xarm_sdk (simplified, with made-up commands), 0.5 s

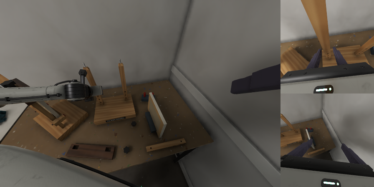R 314 -179 1242, 64 0 -77, 0 -100 0, 128. L 481 409 927, 62 35 -70, 49 -87 0, 50. Base. Head 16 45. Camera 148 22 1348, 68 19 -71, 28 -96 0
right.set_servo_cartesian([314.3, -179.4, 1241.8, -179.9, -40.1, -0.1])
right.set_gripper_position(850)
left.set_servo_cartesian([481.3, 409.3, 927.4, 179.8, -45.2, 29.8])
left.set_gripper_position(333)
base.move(0.0, 0.0, 0.0)
head.move(16.0, 45.0)

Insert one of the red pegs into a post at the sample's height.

left.set_servo_cartesian([461.7, 397.9, 948.9, 179.7, -45.2, 29.8])
